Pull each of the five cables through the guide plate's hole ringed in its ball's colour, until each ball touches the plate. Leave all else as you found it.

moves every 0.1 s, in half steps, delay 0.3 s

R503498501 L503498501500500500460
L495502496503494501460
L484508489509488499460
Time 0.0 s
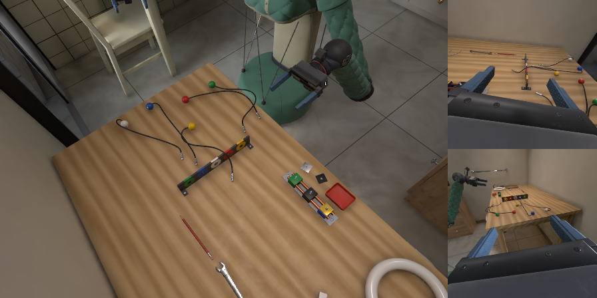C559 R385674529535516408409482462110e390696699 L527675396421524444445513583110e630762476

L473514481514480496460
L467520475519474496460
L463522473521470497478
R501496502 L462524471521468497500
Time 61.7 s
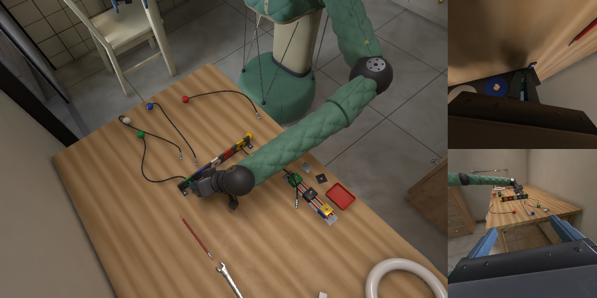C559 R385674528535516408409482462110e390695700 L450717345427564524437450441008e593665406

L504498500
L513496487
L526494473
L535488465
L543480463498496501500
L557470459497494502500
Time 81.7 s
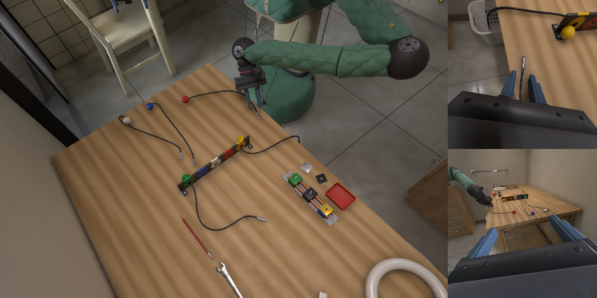C559 R385674529535515408409482462110e390695699 L507720424515577437403500477026e612653409

hold
hold
hold
hold
hold
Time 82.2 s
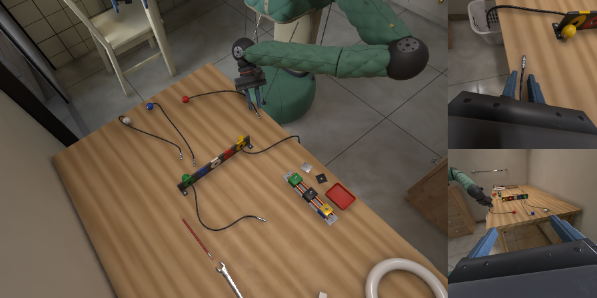C559 R385674529535515408409482462110e390695699 L507721424515577437403500477011e612653409

L495472491500490500500
L484450481500482500500e468480493
L459452462500480500500e449478488
L440472445500482500500e430488488
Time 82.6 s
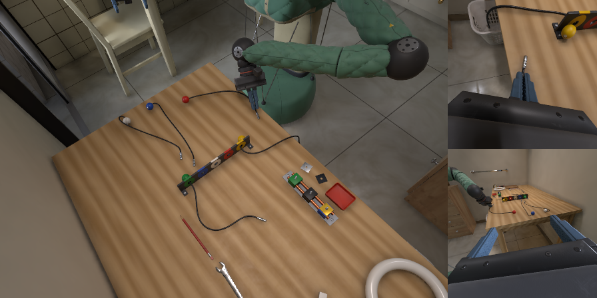C559 R385674529535515408409482462110e390695699 L507721424515577437403500477003e612653409

L426486434498482501500e420492487
L424494431498484501500e421498489
L423496429498486501500e422498490
L426496430498488501500e420500494
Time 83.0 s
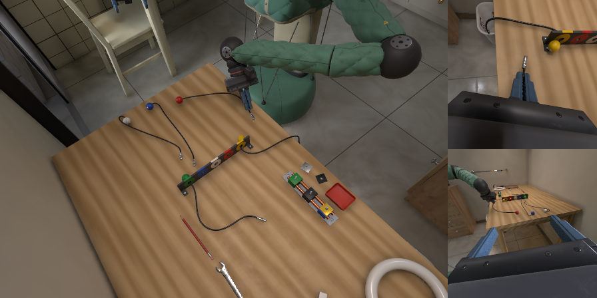C559 R385674529535515408409482462110e390695699 L499713416523577440407501464003e603650407

L425496433499488503500e415480497
L428500433499486503500e414474500
L444498440498486501500e428482501
L464504451500488500500e443502501
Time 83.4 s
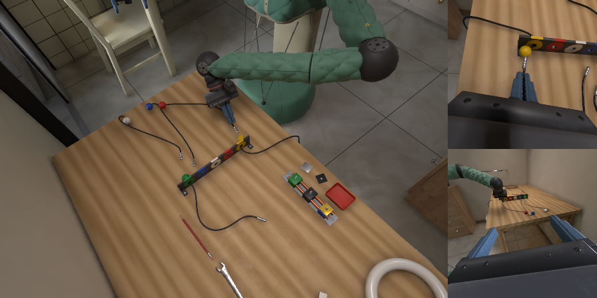C559 R385673528535515408409482462110e390695699 L483712401530576443411501454003e588648405

L490514464500488500500
L508518474498488501500
L512510486498492501500
hold
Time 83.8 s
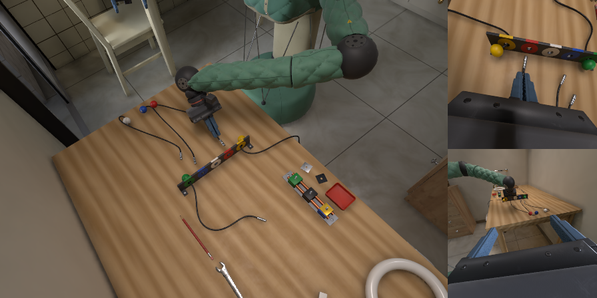C559 R385674529535515408409482462110e390695700 L470713389536577446416501445003e575645405

L503498501
hold
hold
L509498492
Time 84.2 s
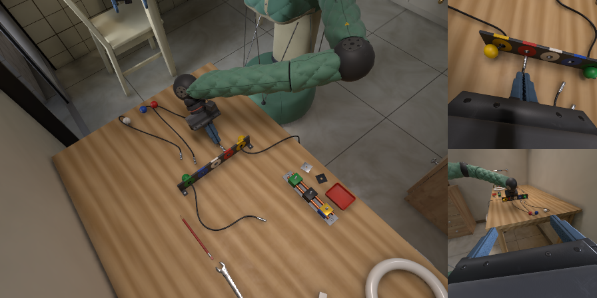C559 R385674529535515408409482462110e390695700 L471716385538576448420500441003e574646405

L516496484
L519496477
L517498478
L517498478
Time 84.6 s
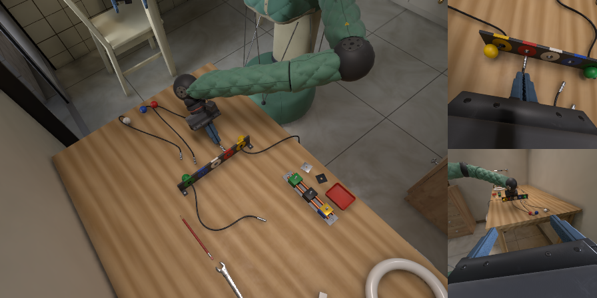C559 R385674529535515408409482462110e390695700 L472716385538576448419500441003e574646405

L517498478
L519496477
L518498480501500502519
L510498489
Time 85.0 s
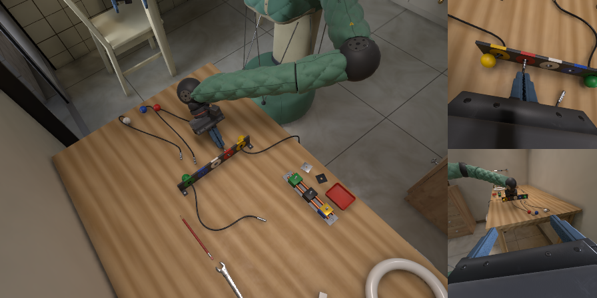C559 R385674529535515408409482462110e390695700 L475716381538576448420500441003e578646405

L505498497
hold
hold
hold
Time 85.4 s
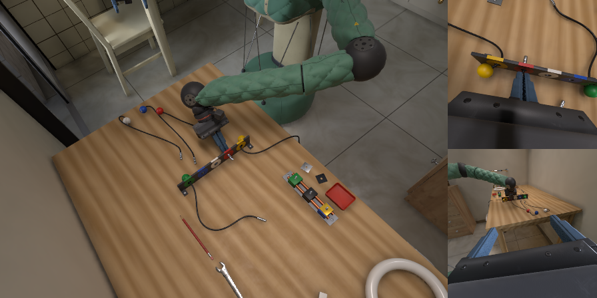C559 R385674529535515408409482462110e390695700 L478716376538577448420500441007e581647405

L501492502
L499470503e491486501
L500448504501500502514
L503448501504504514500
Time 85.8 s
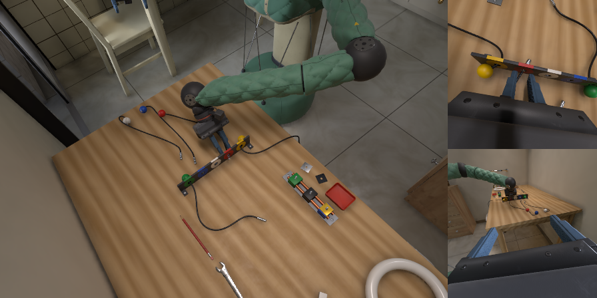C559 R385674529535515408409482462110e390695700 L478716376538577448420500441022e581647405

L511464496506508526500
L515478491509510534500
L514482489510510536500
L513486490511510535500
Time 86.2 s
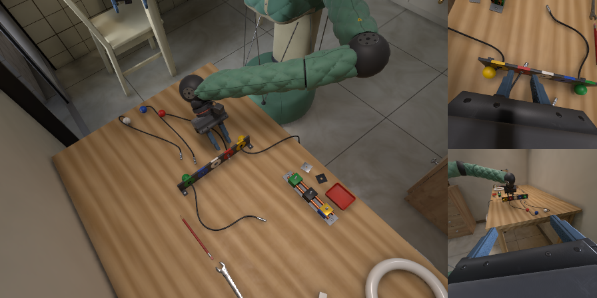C559 R385674529535515408409482462110e390695700 L478709377537578449419499441035e584643405

L513486490511510535500
L514486492511510535500
L514484492509508534500
L514484492509510534500
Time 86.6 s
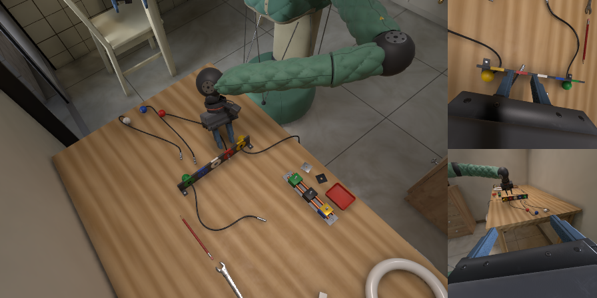C559 R385674529535515408409482462110e390695700 L480704375510588453418481447036e601645407

L514486492510510536500e567510518
L513486490510510536500
L512486493510510533500
L512488493511510535500
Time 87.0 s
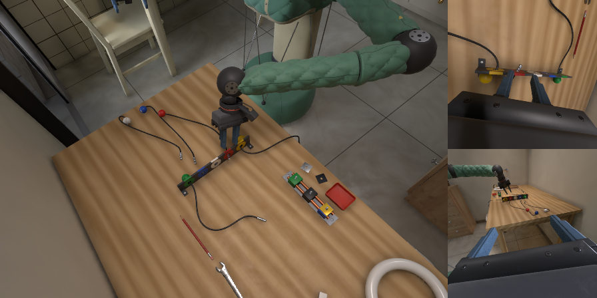C559 R385674528535515408409482462110e390695699 L483702373485590460421464450036e617649410

L511494491510510536500
L509532495507508528500
L502564496506506522500
L499570498505504516500
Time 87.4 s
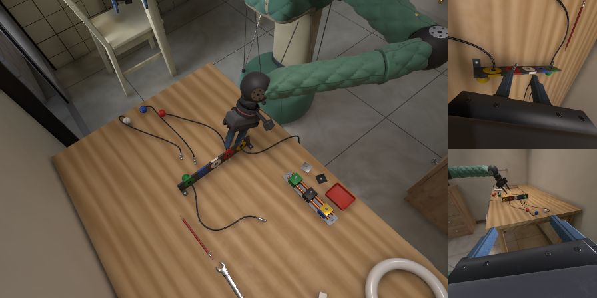C559 R385674528535516408409482462110e390695699 L485699371459586468429449452036e631651415

L498552501502502511500
L501528502
hold
hold
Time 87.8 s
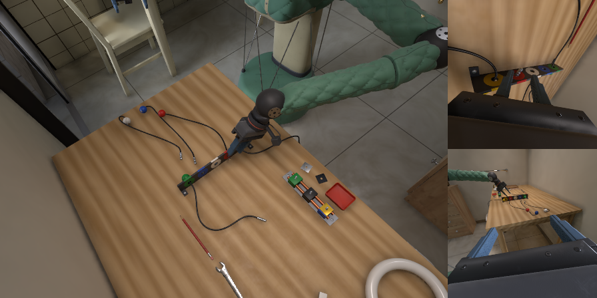C559 R385674528535516408409482462110e390695699 L486710370444579475436440453036e638655418

hold
hold
hold
L498496504
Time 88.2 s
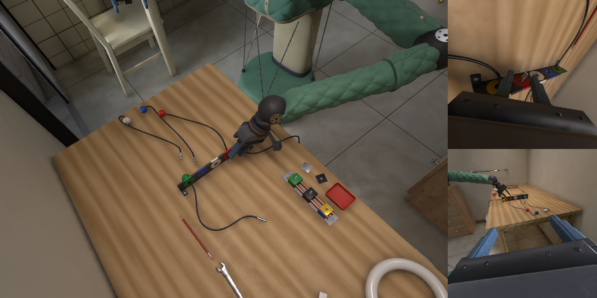C559 R385674528535516408409482462110e390695699 L486714369443578475437438453036e638656418

L496496505
hold
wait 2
L490500499500508500494
L480506493500516500500
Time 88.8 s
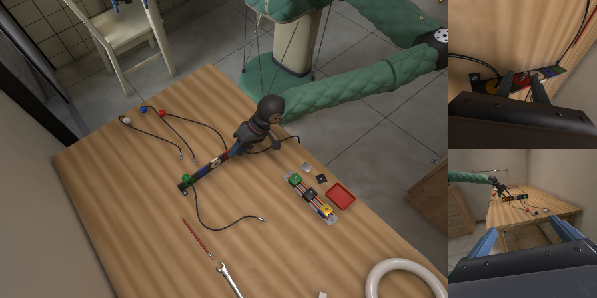C559 R385674528535516408409482462110e390695699 L485714370443578475437438453036e638656418

L476514491500514500500
L482516492500508500500e469502486
L490510494e478498490
hold
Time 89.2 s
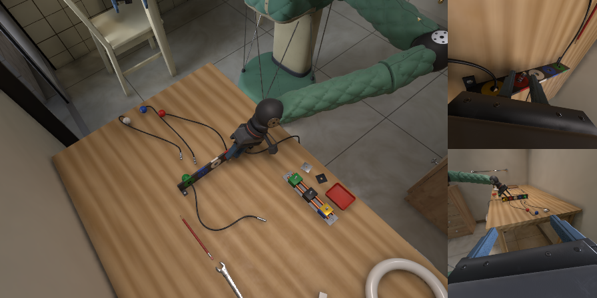C559 R385674528535516408409482462110e390695699 L482715369441578479434438457030e636656417

hold
L501494502500500500470
L501496502
hold
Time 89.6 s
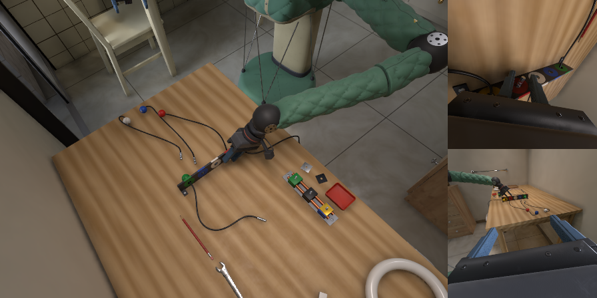C559 R385674528535516408409482462110e390695699 L481718368441578480433438459030e633656416

hold
L497492502
hold
hold
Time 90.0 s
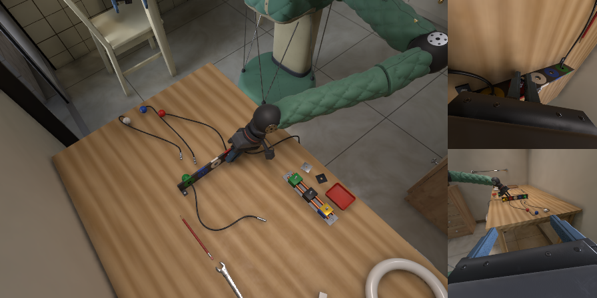C559 R385674528535516408409482462110e390695699 L481718368441578481432439459008e633656416

hold
L497490499
L508490486
L517490469
L526486457498498504500
L531482454495500503500
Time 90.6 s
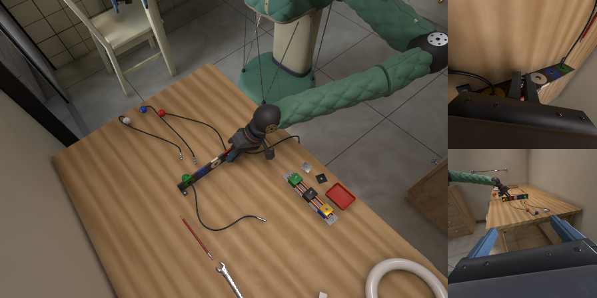C559 R385674528535516408409482462110e390695699 L481718368441579481432439459008e633656416

L537472441491502505500
L539462428490504506500
L543458419488506507500
L542462417486506508500
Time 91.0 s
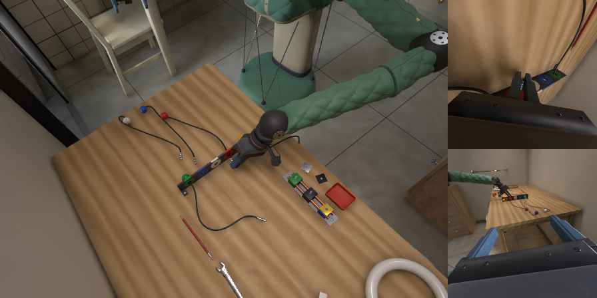C559 R385674528535516408409482462110e390695699 L486716359440577479433437460008e636656417

L540470418486506508500
L541478415486506508500e496500498
L540484411486506508500e487500494
L539490409486504508500
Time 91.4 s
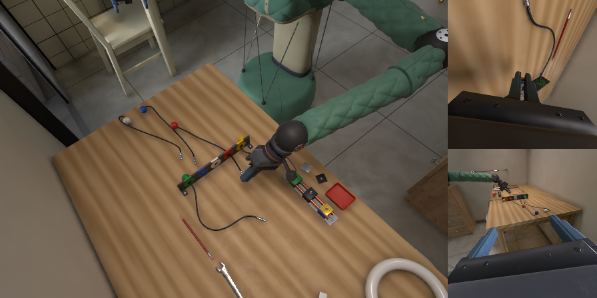C559 R385674528535516408409482462110e390695699 L493710345436573476435432467008e639656419

L536496411486504508500
L537496410485504509500
L537496410485506509500
L535496414486506508500
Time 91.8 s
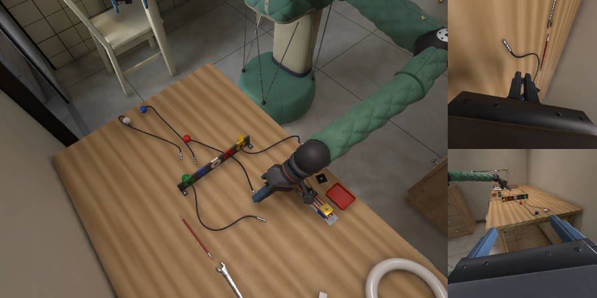C559 R385674528535516408409482462110e390695699 L502706324430566472438425478008e639656419

L534496420488504507500
L531496431490502506500
L523494449491502505500
L517492466
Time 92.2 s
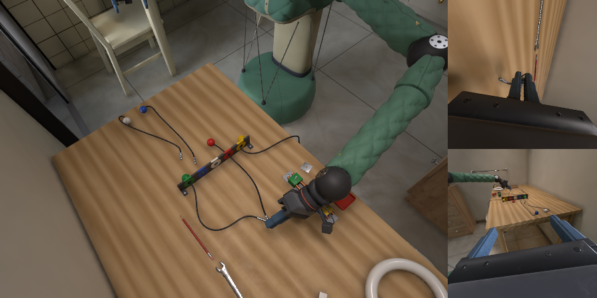C559 R385674528535516408409482462110e390695699 L510707305425558470442419489008e634660417

L512490477
L509492480
L504500491501504497500
L498506501501510495500
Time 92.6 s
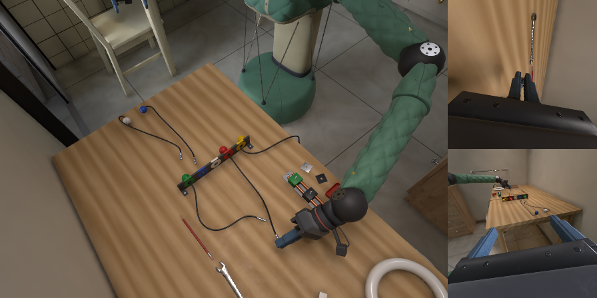C559 R385674528535516408409482462110e390695700 L515707293422554468445417494008e629663415

L496510505500512493500
L496510505502512492500
L497510507502512492500e462500487
L495510508502514492500
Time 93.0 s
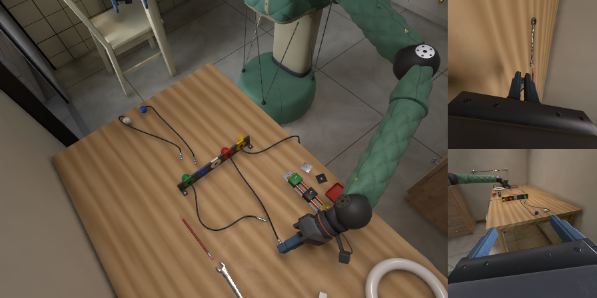C559 R385674528535516408409482462110e390695700 L516707290422556471443418496008e626664413

L495508508500514493500
L495510508500512493500
L497510507502512492500
L495510508502512492500
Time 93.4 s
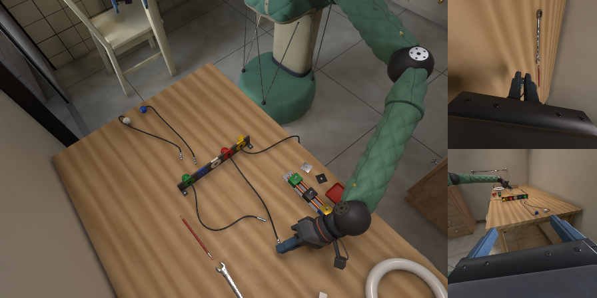C559 R385674528535516408409482462110e390695699 L516710291423560479438421500008e621664412

L495510508502512492500
L497510507500512493500
L495510508500514493500
L495510508502512492500
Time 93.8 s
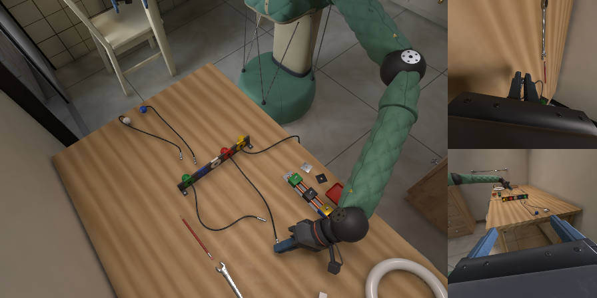C559 R385674528535516408409482462110e390695700 L514714292425565487434425505008e615665410

L495510508502512492500
L495508508500512493500
L499504505
hold
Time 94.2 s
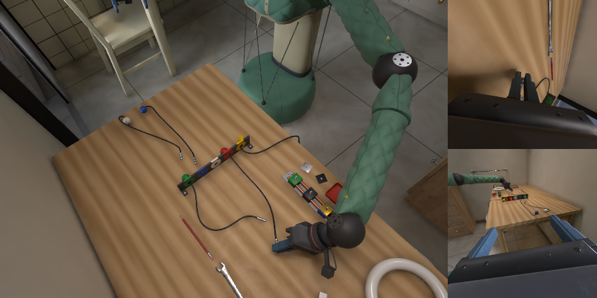C559 R385674528535516408409482462110e390695700 L514717292428569494431428511008e609665409

hold
hold
L499494503500500500537
hold
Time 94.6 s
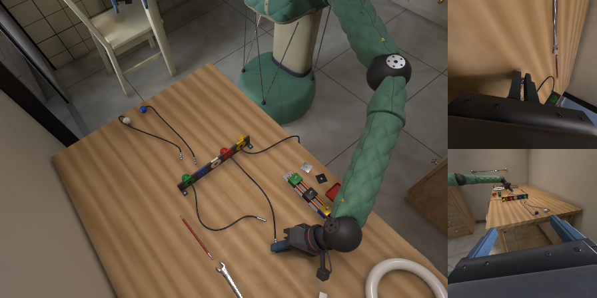C559 R385674528535516408409482462110e390695700 L513719293430571498429431514008e606666408

hold
hold
L508504502
hold
hold
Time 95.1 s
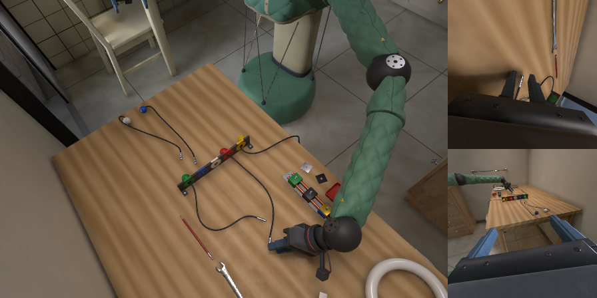C559 R385674528535516408409482462110e390695700 L512718293429571499430430514035e605665408

L514510501
L517506501500500496484
R501496502 L530488503
L543462505498496492500
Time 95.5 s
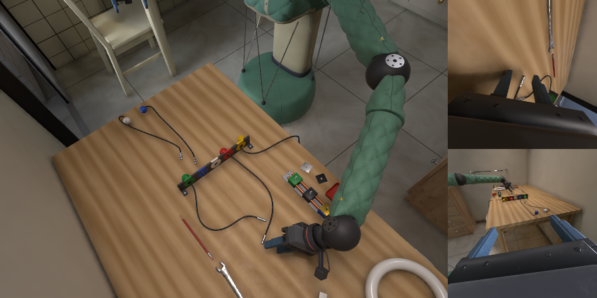C559 R385674529535515408409482462110e390695699 L511717293429570498431429514042e605666408

L525426515492490486500
R501496506 L492408533485486483500
R498500508 L455428557482484481500
L442464574482482481500
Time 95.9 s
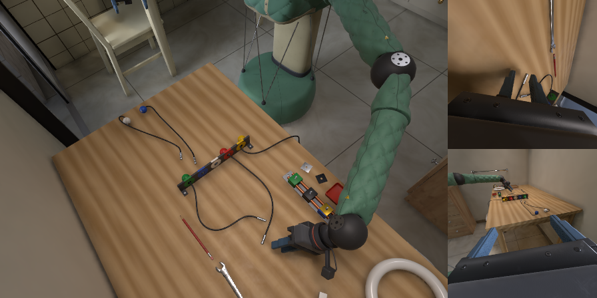C559 R385674528535516408409482462110e390695699 L517714293430571497429431514026e611664409

L435486583482482481500
Re496508489 L440494582484482481500e508478502
R501496502 L434494588484482481500e495480499
L434492585483484482500e480484493
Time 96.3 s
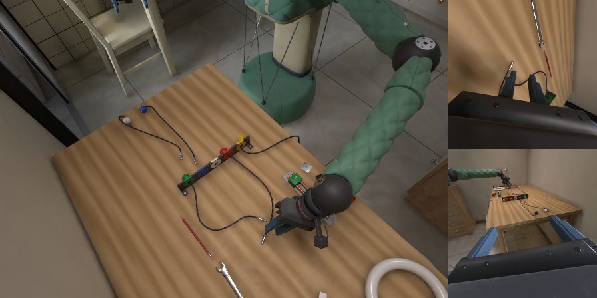C559 R385674529535515408409482463110e390695700 L509701304441579480419443513026e623655412

L433494586483484482500e465484488
L433494586483482482500
L433494584483482482500
R501498502 L434496585484482481500
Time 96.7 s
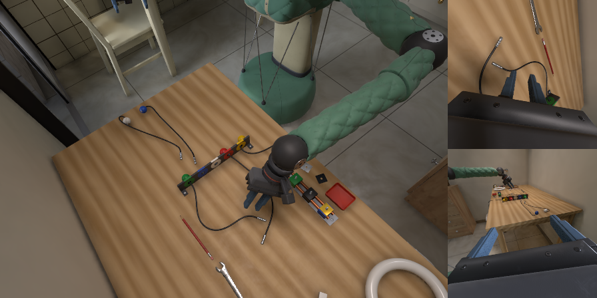C559 R386673528535516408409482462110e390695699 L496701321456582464411455508026e625651413

L434494585483482480500
L434494585483482480500e406486479
L433496584483482482500e403484481
L433494586483482482500e388486483
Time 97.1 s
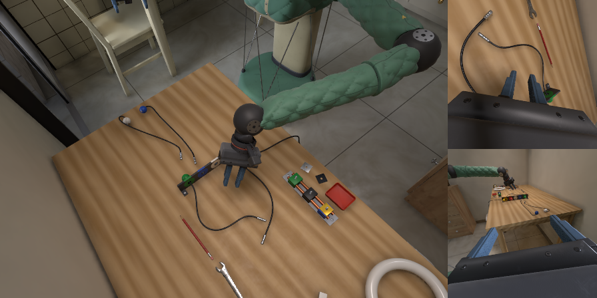C559 R385674528535516408409482462110e390695699 L482700339472581449405468501026e616648410

L433496586483482480500e378484486
L433498586483482480500e371492490
L433494584483482482500e368488497
L434500585482482481500
